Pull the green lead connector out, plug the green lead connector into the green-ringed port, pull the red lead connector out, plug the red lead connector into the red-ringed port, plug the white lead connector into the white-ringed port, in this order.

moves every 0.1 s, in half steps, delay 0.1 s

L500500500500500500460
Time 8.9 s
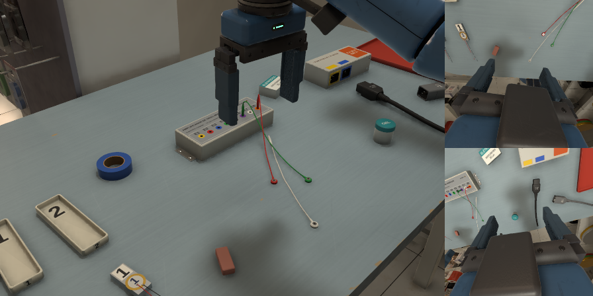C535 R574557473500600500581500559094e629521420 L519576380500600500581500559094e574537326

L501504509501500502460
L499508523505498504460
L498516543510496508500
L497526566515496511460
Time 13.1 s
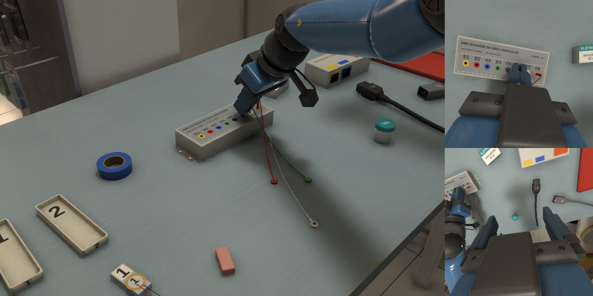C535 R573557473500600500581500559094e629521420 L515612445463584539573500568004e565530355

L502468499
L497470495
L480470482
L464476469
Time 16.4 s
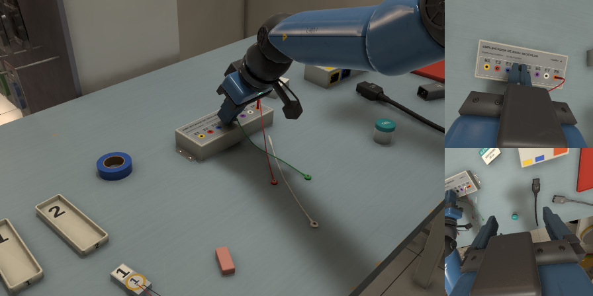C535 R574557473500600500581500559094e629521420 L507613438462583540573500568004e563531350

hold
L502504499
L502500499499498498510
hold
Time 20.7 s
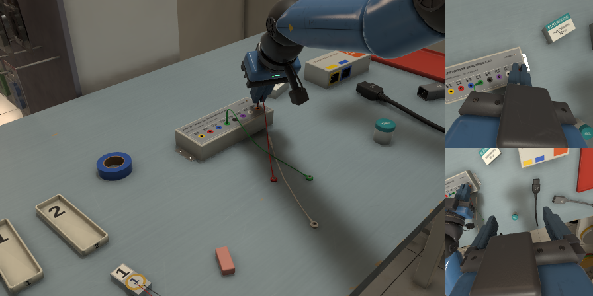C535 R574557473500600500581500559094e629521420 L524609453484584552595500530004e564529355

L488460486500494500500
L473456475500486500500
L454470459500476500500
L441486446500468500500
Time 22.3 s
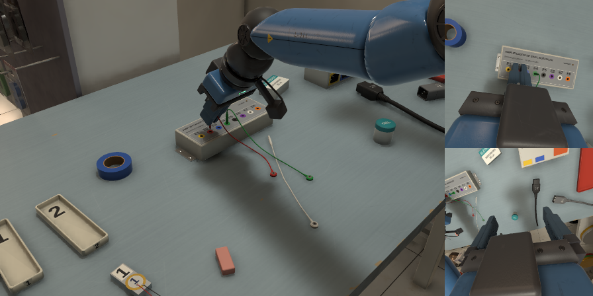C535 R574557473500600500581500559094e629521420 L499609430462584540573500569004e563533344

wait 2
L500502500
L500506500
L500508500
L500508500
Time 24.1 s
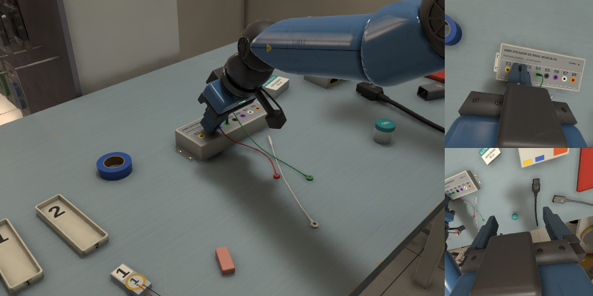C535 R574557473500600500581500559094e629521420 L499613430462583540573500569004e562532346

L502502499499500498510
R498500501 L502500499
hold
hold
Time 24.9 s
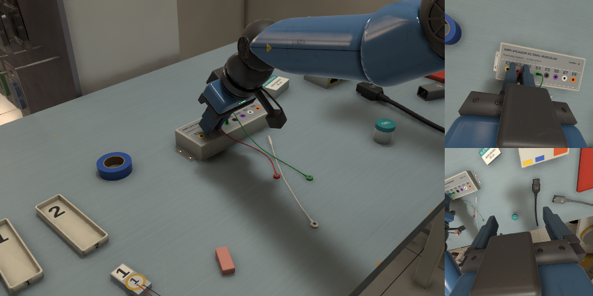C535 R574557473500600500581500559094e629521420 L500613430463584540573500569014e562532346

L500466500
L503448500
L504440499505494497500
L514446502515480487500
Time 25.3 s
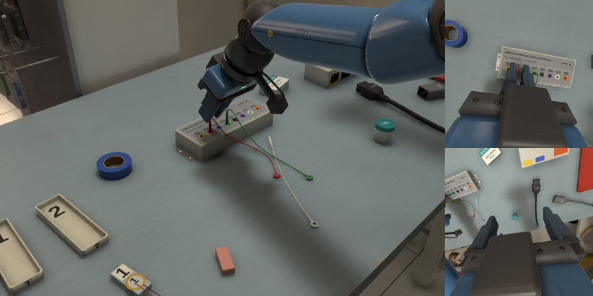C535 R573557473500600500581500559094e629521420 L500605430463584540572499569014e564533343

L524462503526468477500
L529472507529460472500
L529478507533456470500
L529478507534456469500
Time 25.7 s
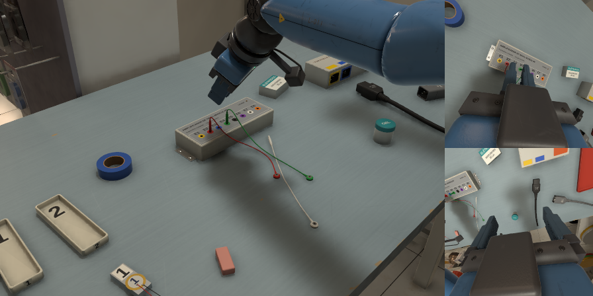C535 R574557473500600500581500559094e629521420 L505597431466582547550474583014e567535338

L531480505533456467510
L531482505532456465500
L529486507532458463500
L528490505531460461500
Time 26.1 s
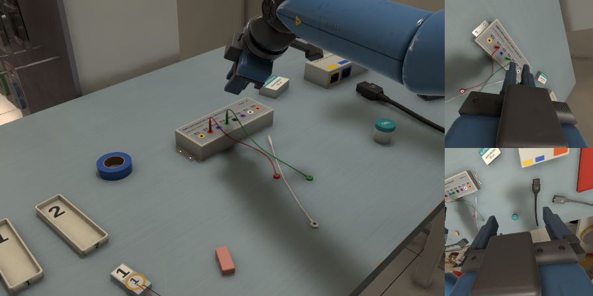C535 R574557473500600500581500559094e629521420 L512593433469577556511445583014e571536333

L525490504530460459500
L525492504529460458500
L525496504528462456500
L524504503527464454500
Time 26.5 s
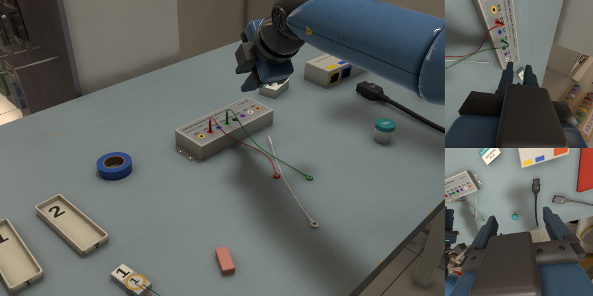C535 R573557473500600500581500559094e629521420 L517591434474572564468431565024e574537329

L521510502527464454500
L521520502526464453500
L523528501524466451500
L522536500523468450500
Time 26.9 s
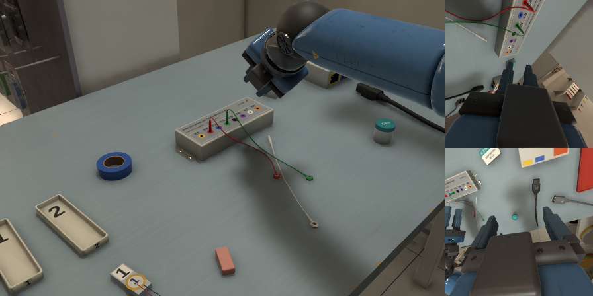C535 R574557473500600500581500559094e629521420 L522594434480567572430439537024e575537326

L522544500522470448500
L520550501519470447500
L519554499519472447500
L518554497517474451500
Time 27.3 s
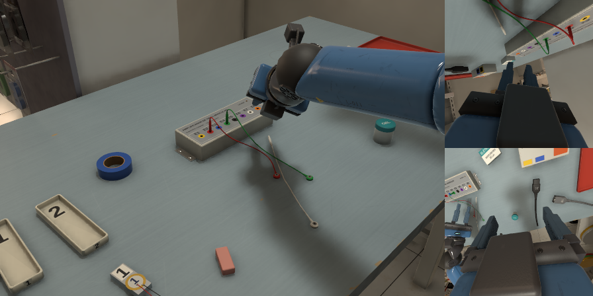C535 R574557473500600500581500559094e629521420 L527604435488561579405469509024e575537327

L513546498515478458500
L510534498512484468500
L506520498508490480500
L504510499503494490500
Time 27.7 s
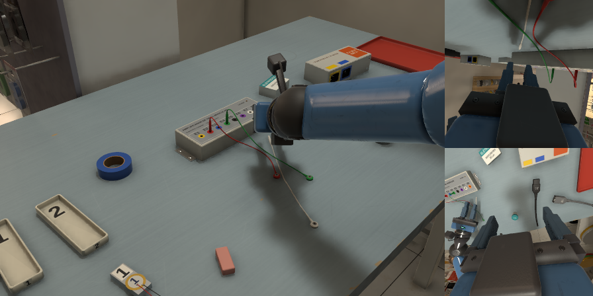C535 R573557473500600500581500559094e629521420 L529614434492555583400497493024e572537331

hold
hold
hold
L502514499500502500492
L500528497
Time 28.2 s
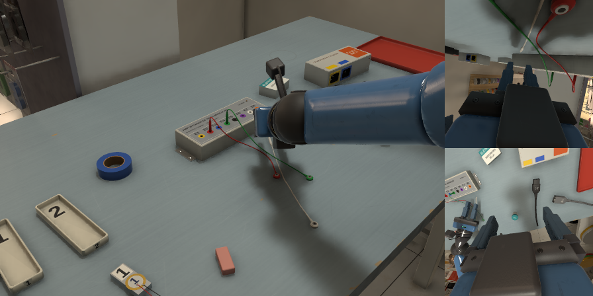C535 R574557473500600500581500559094e629521420 L530614434492555583400500491024e572536331

L499528498
L500524500
L500520500
L502514499
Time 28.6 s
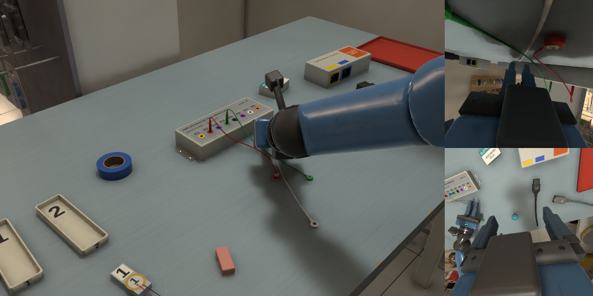C535 R573557473500600500581500559094e629521420 L530620434493554584400500492016e569536335

L500508497
hold
L500502500500500500484
hold
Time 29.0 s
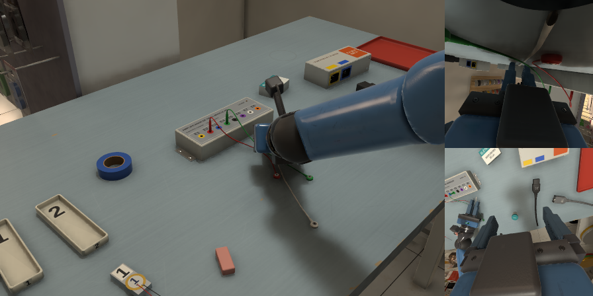C535 R574557473500600500581500559094e629521420 L530622434493554584400500492016e567535337

hold
hold
hold
hold
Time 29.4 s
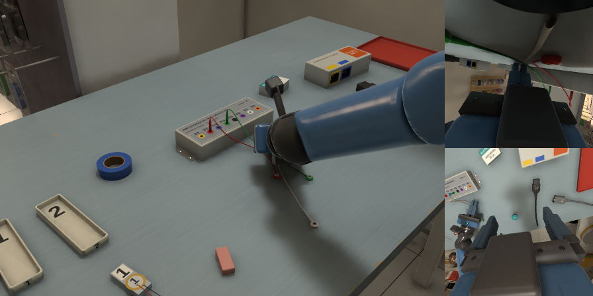C535 R574557473500600500581500559094e629521420 L530622434493554584400500492004e567535337

hold
hold
L500484500
L500466500498500501500
L500450503496506512500
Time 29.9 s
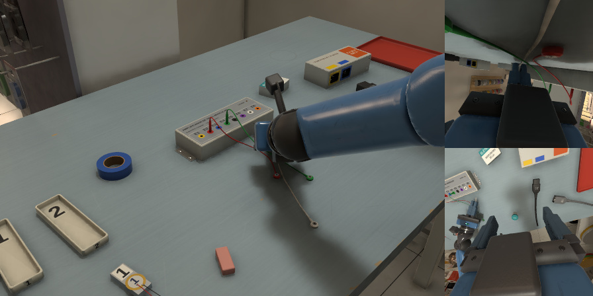C535 R573557473500600500581500559094e629521420 L530620434493555584400500492004e568536336

L498442504491514526500
L495450506486522539500
L494464509482528551500
L492474510481530557500
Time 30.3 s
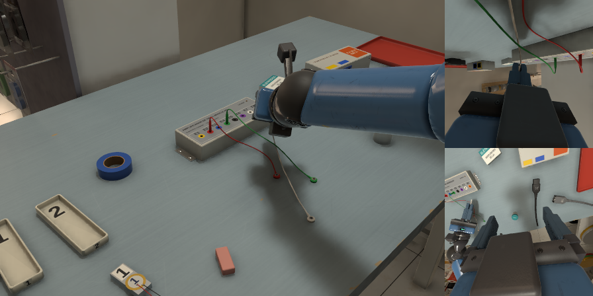C535 R574557473500600500581500559094e629521420 L529609435490559580403477505004e573537329

L492480510478532557500
L492484510477532555500
L492484510477534555500
L492486510476536553500
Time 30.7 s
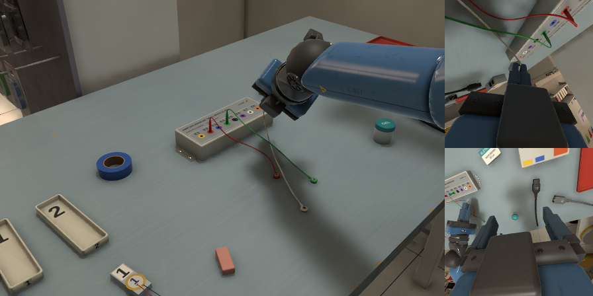C535 R573557473500600500581500559094e629521420 L527605437482566573426442534004e574537329

L492490510475536552500
L494492512473538548500
L494494512470540548500
L492496513469540546500
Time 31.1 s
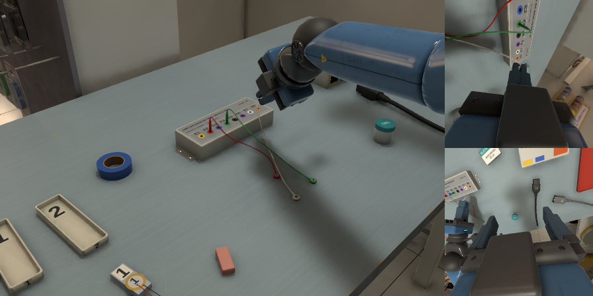C535 R574557473500600500581500559094e629521420 L526603439475572565465431563004e573537332

L494500512469540543500
L494500512470542541500
L494500512467544540500
L494502512466544538500
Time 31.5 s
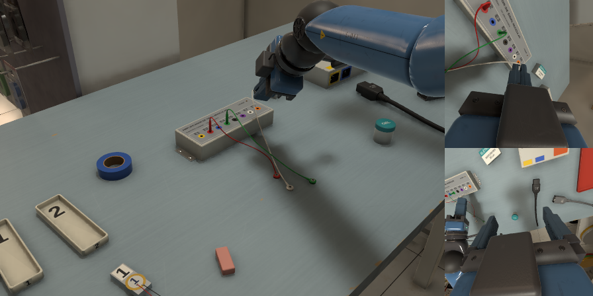C535 R574557473500600500581500559094e629521420 L524603442469577556511444582004e572536337

L494504512466546536500
L494506512465548534500
L492506513464546532500
L495508511466542528500
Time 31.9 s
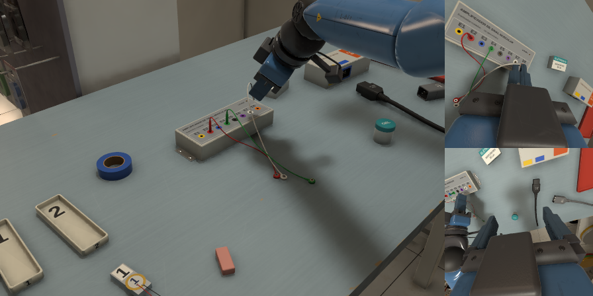C535 R574557473500600500581500559094e629521420 L523604445466582546552475582004e570534345

L497512510471538525500
L497518507483526517500
L500522503491512509500
L502514499
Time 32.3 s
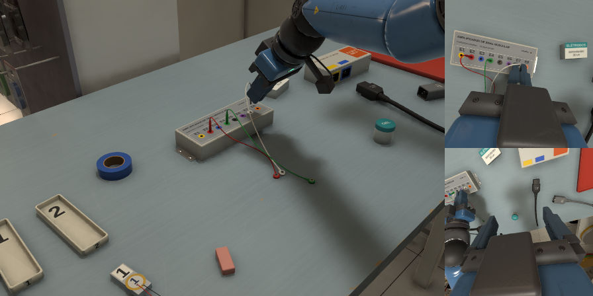C535 R574557473500600500581500559094e629521420 L522607447463584540572499569004e568531352

L500504500
hold
hold
hold
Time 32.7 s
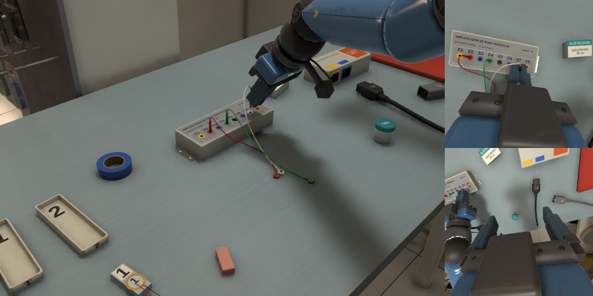C535 R574557473500600500581500559094e629521420 L522609447463584539573500569004e568531353

hold
hold
hold
hold
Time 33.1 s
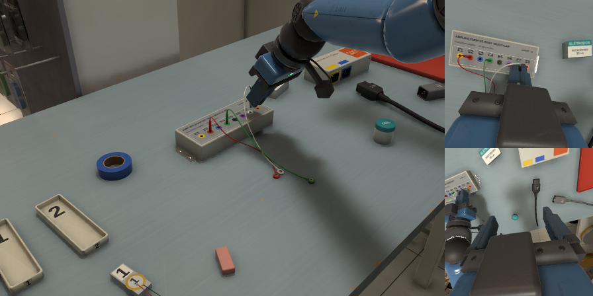C535 R574557473500600500581500559094e629521420 L522609447463584539573500569004e568531353

hold
hold
hold
hold
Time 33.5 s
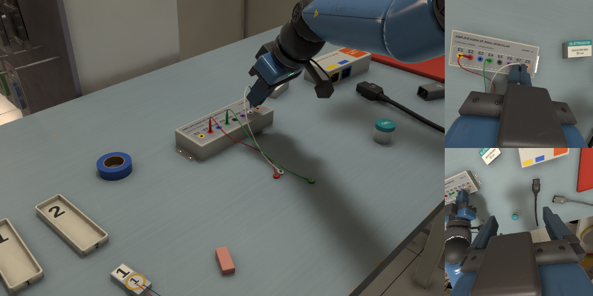C535 R574557473500600500581500559094e629521420 L522609447463584539573500569004e568531353

L500500500
L502506499498500501500
L502508499497500502500
L500510500
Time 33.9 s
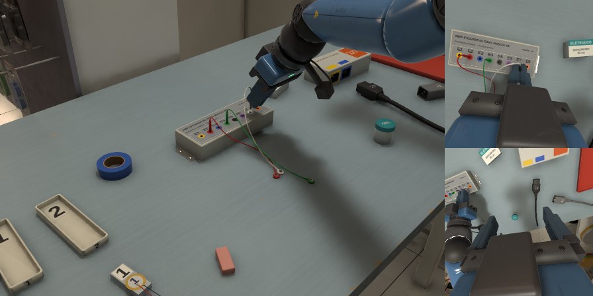C535 R574557473500600500581500559094e629521420 L522610447462584539573501569004e568531353

L500508500
L500506500
L500506500
L502508499
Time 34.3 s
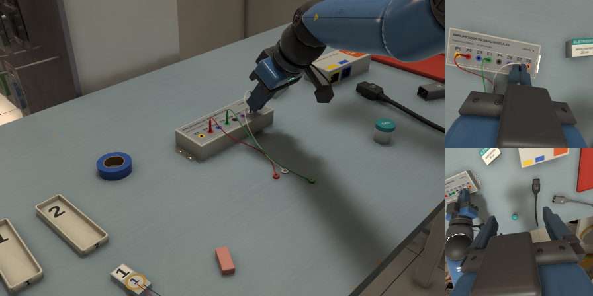C535 R574557473500600500581500559094e629521420 L522611447462584538573502569004e568530355

L502510499
L502512499
L500516497
L500518497
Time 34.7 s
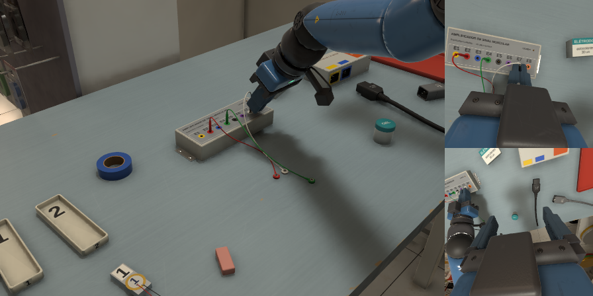C535 R574557473500600500581500559094e629521420 L522612447461584539572502569004e567530355

L500518497
hold
hold
L502506499
L502502499498500497510
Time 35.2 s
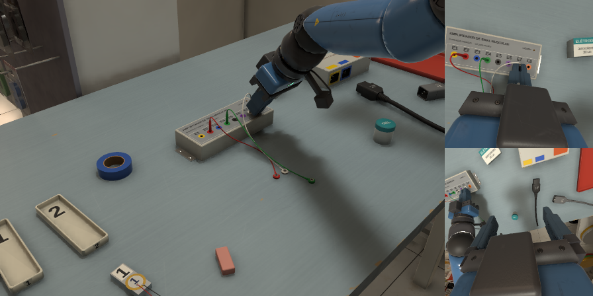C535 R574557473500600500581500559094e629521420 L522613447461583539573502569004e567530356

L502500499
hold
hold
L502496499
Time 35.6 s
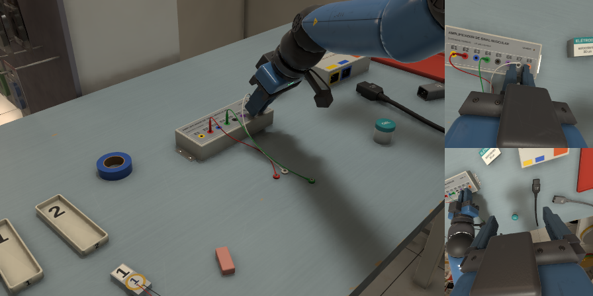C535 R573557473500600500581500559094e629521420 L522614447462584538573501569014e567530356

L505488494
L509478489
L514466485
L519456482500500500540
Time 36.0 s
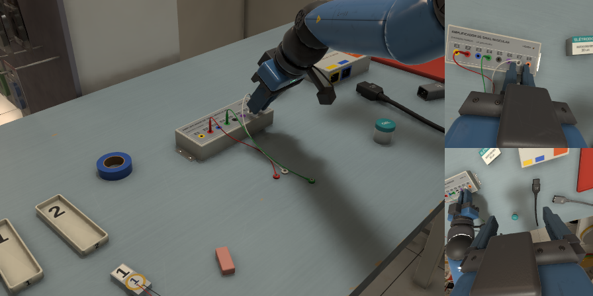C535 R574557473500600500581500559094e629521420 L523611446462584538573501569014e568531353

L519448482500500503540
L516442484501500502540
L512438486500500500540
L509440489500500500540
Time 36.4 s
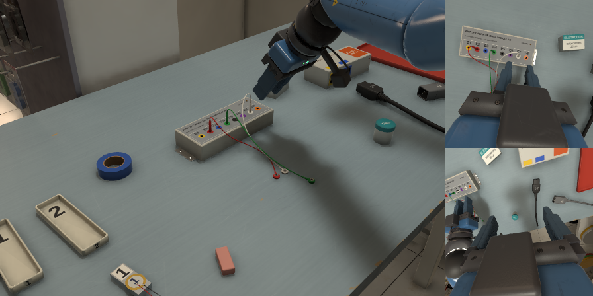C535 R574557473500600500581500559094e629521420 L527600442462584539573502569036e572534344

L506454491500500500540
L504470495500500500540
L503484498
hold
